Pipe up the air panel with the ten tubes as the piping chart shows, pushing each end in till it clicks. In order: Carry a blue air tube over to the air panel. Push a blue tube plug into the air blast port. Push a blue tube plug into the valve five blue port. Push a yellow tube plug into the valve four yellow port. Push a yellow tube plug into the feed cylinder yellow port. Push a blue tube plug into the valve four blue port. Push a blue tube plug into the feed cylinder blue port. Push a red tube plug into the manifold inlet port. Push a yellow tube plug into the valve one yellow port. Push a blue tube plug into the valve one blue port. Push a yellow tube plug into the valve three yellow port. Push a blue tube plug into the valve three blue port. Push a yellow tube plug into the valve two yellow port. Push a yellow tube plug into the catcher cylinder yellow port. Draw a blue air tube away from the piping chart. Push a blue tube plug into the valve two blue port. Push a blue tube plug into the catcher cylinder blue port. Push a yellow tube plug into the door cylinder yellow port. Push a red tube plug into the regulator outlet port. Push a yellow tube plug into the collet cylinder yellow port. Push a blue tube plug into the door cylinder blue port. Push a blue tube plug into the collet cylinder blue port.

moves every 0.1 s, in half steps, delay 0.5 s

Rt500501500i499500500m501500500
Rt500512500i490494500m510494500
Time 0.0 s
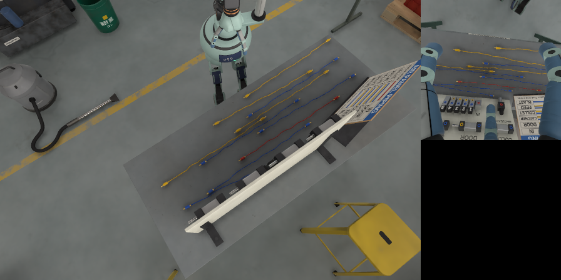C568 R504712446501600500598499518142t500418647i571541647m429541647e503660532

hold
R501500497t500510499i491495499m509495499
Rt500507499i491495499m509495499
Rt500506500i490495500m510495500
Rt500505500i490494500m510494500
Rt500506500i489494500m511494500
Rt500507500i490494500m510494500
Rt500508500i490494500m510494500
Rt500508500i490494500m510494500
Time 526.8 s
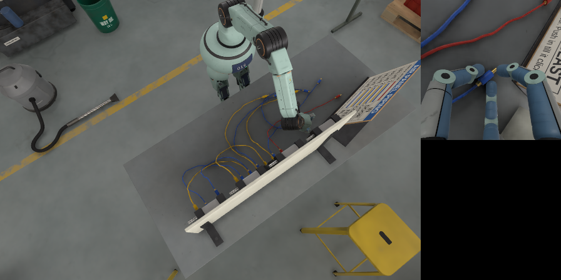C568 R600806390554577534578468446025t500479647i517510646m483511646e542702429

R465518478511500483500
R481528490507500489500
R492520496504500494500
hold
hold
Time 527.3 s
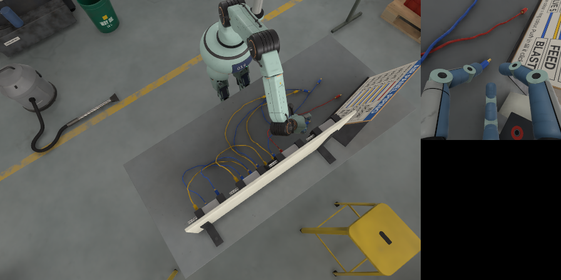C568 R592796384564565540573462443030t500477647i519511647m480512646e535702427

hold
R513504508500502500500
R527506516500506500500
R535510522500510500500
R538516523500514500500
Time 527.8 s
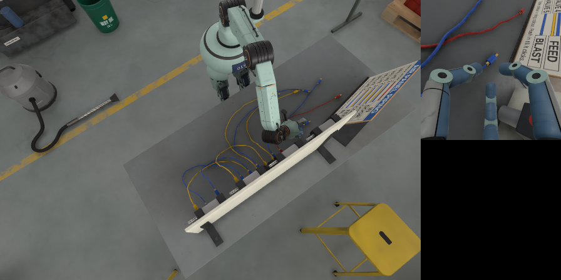C568 R588800382569559543571460442030t500477647i519511647m480512646e530711422

R533526520500514500500
R527530516498510501500
R517530511
R508524504t500506500i495497500m504497500
R503520501t500510501i489494500m508494501
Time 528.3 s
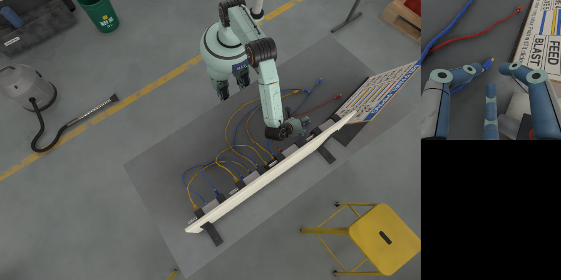C568 R594802386571559539567460438030t500477647i519511647m480512646e533709424

R503520501t500508502m507493501
R503516501t500497501i496498498m499496500
R503516501t500497500i496498496m501494497
Rt500500498i494496494m505491494
R502512499i494496496
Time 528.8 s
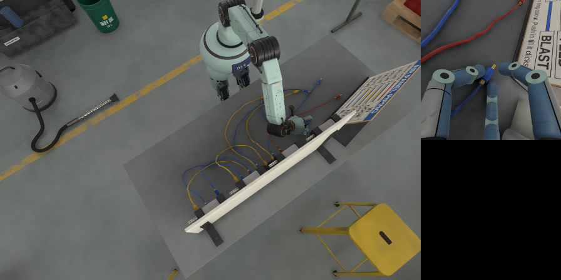C568 R599807388573559534564459434021t500484645i518510647m485512646e536709425

R501510497
R501508497
R502506499
hold
hold
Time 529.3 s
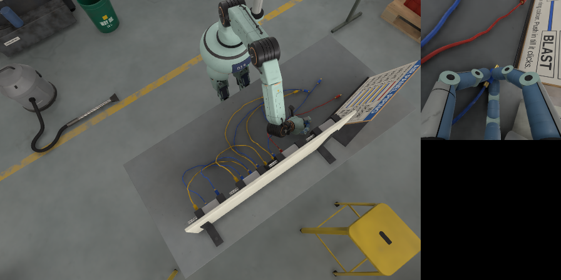C568 R599808389573559534563459434008t500491643i509505644m490512645e536710425

R500506500
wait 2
R500502500t500503499i494497497m507491495
R500498500
R500496500t500505498
Rt500504499i498499499m505493497
Rt500503499i502501501m503495498
hold
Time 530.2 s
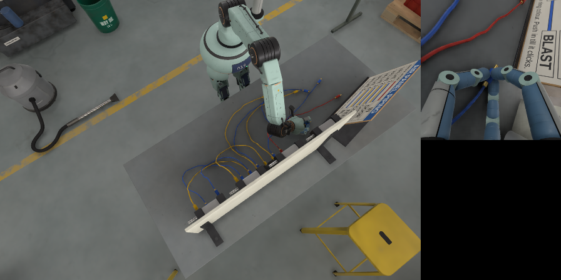C568 R599808388573559534563459434007t500490643i508504643m490511645e536709425

Rt500505498i498499499m504494498
Rt500502499i500500501m501496499
hold
Rt500502499i501501501
R500500500t500503499m502496499
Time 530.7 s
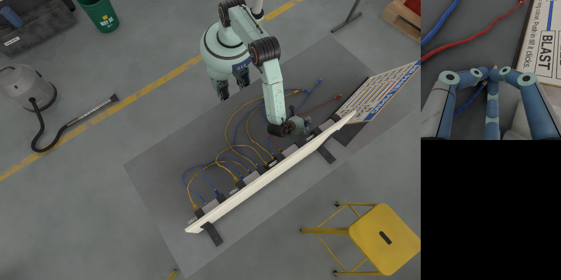C568 R599807388573559534564460434006t500488645i506503643m490510645e536709425

hold
R500498500
hold
hold
hold
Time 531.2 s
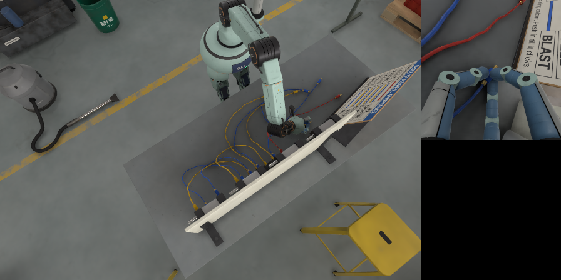C568 R599807388573559534564460434007t500488645i507504644m489510645e536709425

R500494500
R498484501
R497468499
R494456496
R494452496i499500500m503497499
R495456498
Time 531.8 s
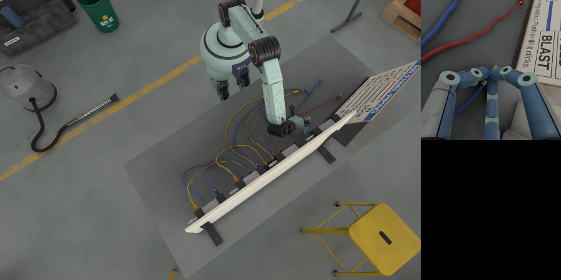C568 R599807388573559534564460434007t500488645i507504644m489510646e536709425

R496474499
hold
hold
hold
R492478503501508497500
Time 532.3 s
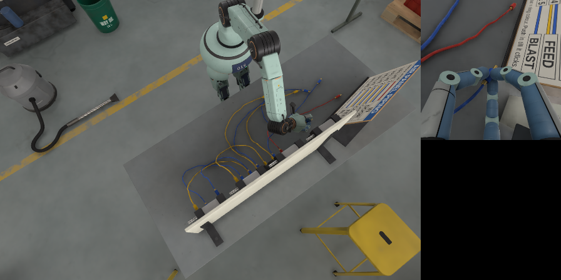C568 R598798388573559534563460434007t500488645i507504644m489510646e535702427

R484456508502518495500
R476442511502524495500
R470438511502528493500
R463438504502530493500
R458444500502530495500
